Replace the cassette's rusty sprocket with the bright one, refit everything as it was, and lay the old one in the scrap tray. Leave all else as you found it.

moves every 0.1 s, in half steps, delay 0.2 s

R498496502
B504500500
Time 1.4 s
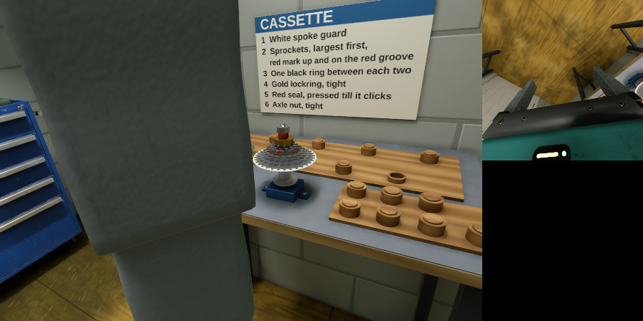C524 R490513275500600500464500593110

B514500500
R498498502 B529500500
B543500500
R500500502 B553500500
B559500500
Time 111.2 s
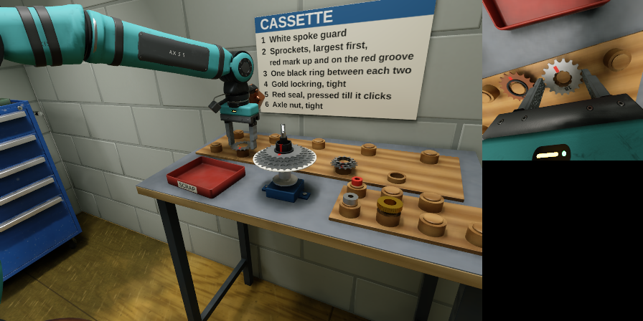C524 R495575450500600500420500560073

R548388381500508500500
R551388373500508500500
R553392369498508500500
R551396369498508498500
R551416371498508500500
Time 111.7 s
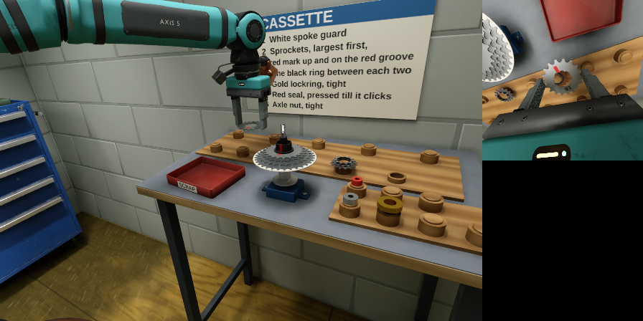C524 R504552427500600501423499564073

R549440377498508500500
R544468391498508500500
R536488410498508500500
R524510438498508500500
R515530461498506500500
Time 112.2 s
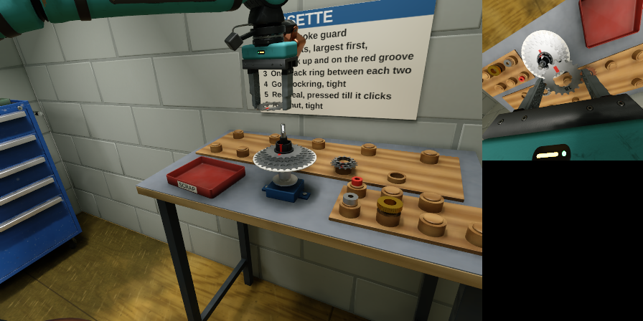C524 R515537400500600501428499569073

R505552480
R501564492500502498500
R498564498
R498554500
R498536500
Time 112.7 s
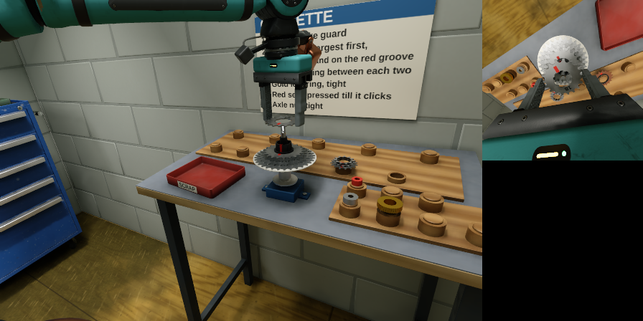C524 R518547393500600500430500572073

R498522500
R498510500
R498502500
hold
hold
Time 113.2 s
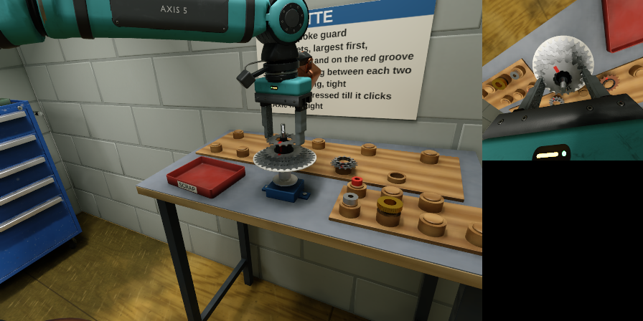C524 R518555393500600500430500572073

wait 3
R498498500
hold
hold
R498498500
R496502500
R496504500
R498502502
R498500502
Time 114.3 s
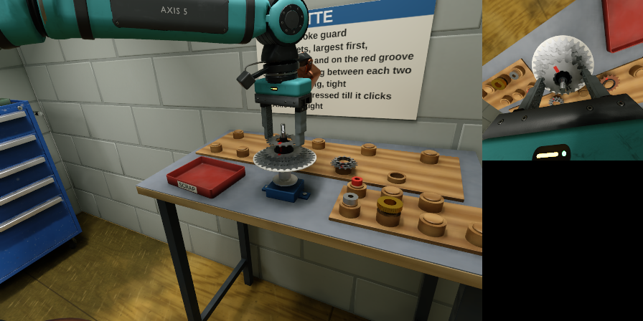C524 R518555393500600500430500572073

R498500500
hold
R500498498
R500498498
R500500496
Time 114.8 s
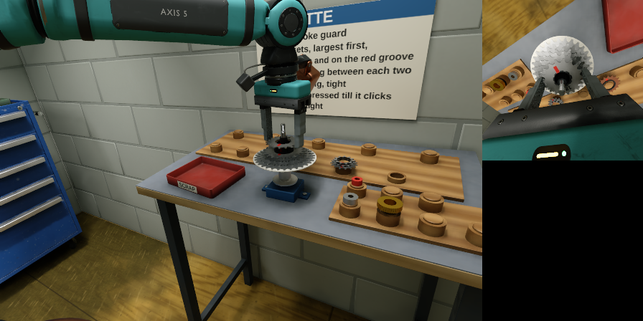C524 R518556394500600500430500572073

R498500498
R496500500
R498502500
R498504500
R498506500
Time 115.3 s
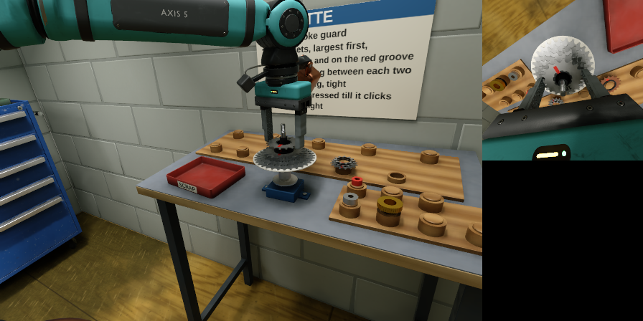C524 R518556393500600500430500572073

R498508500
R498508500
R498508500
R498508500
R498508500
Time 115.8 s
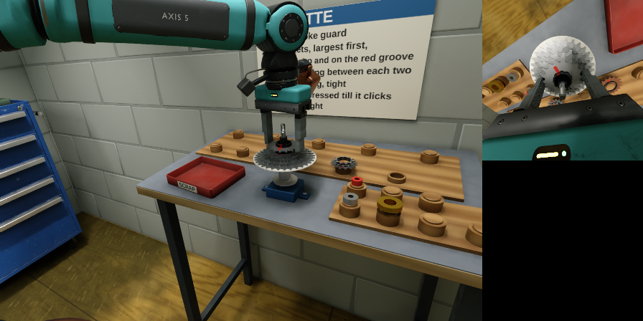C524 R518558393500600500430500572073

R498506498
hold
hold
R498498500
hold
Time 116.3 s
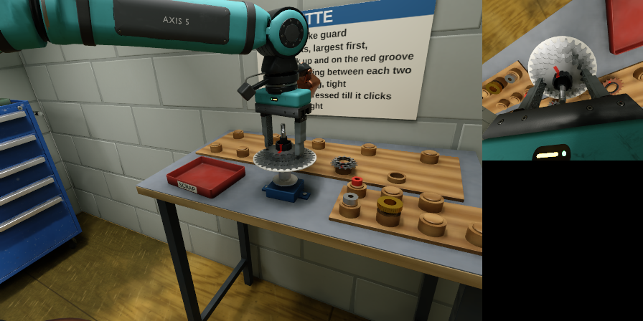C524 R518560393500600500430500572073

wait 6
R498498500500500500511
hold
R498500498
hold
R498496498
R500488500
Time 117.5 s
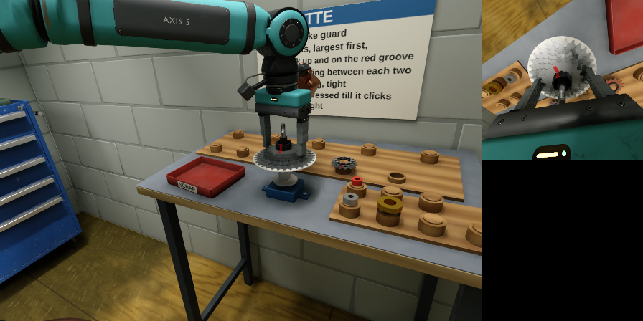C524 R518560393500600500430500572084

R500474500
R498452500
R496432498
R496412498
R498406502
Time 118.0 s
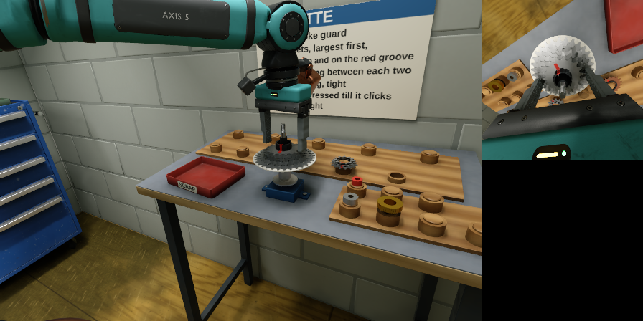C524 R518555393500600500430500572084

R497420514
R496448530
R494488558
R494522584
R493560606
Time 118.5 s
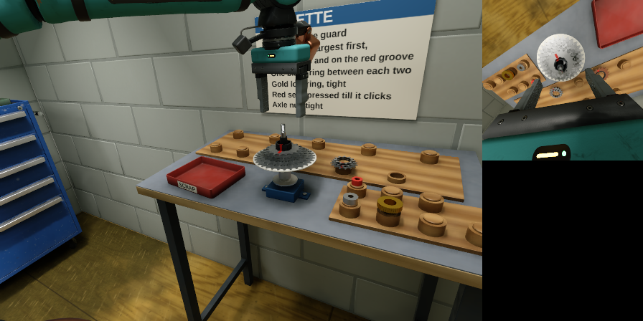C524 R517538397500600500430500572084

R490586616
R488600619
R488602617502498500500
R491600606
R492594588
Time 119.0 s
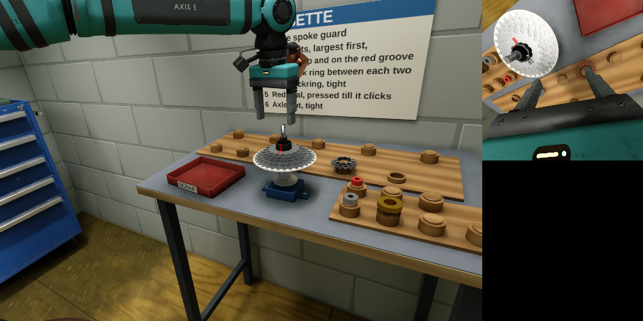C524 R516554421500600499430500572084

R494580560
R495564538
R499542516
R498526506
R500512498
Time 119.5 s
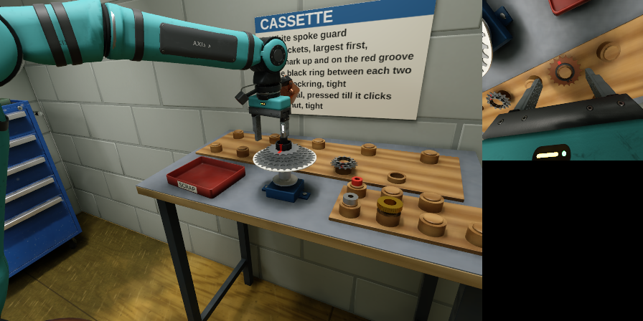C524 R515574438500600500430500571084

hold
hold
hold
hold
R498498498500500500468
R498502498
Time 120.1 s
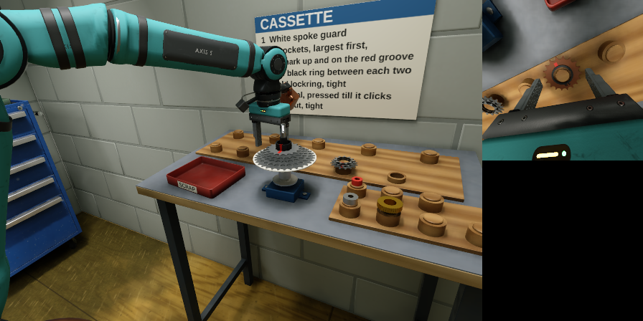C524 R515577438500600500430500571084

R498508498
R498512498
R498512498
hold
hold
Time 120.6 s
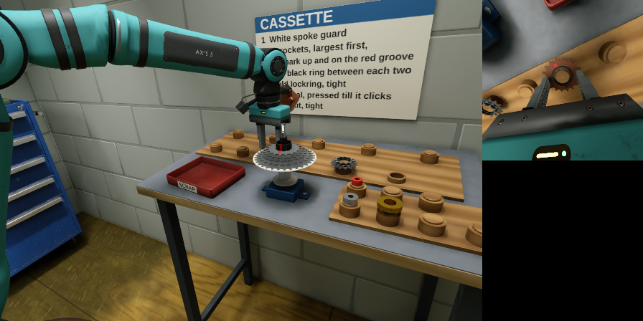C524 R515579438500600500430500571052

hold
R498498498500500500485
hold
hold
hold
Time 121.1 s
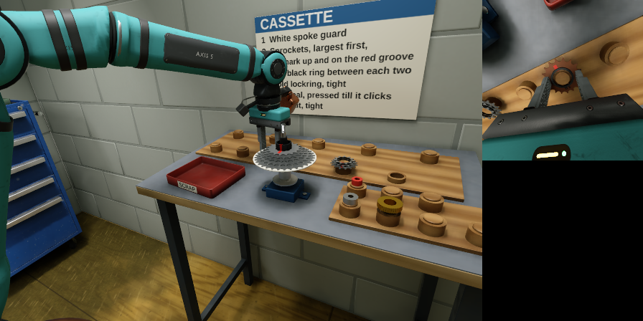C524 R514579438500600500430500571042

R500496498
R500486498
R500470494
R500440478
R501414456
R504390416
R506382380
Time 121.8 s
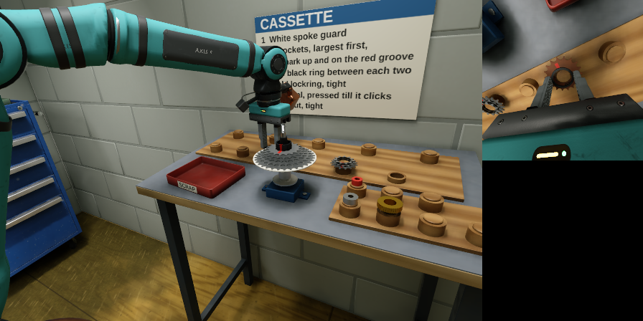C524 R515573436500600500430500571042

R510378354
R510380350
R509402364
R508428386
R504462418
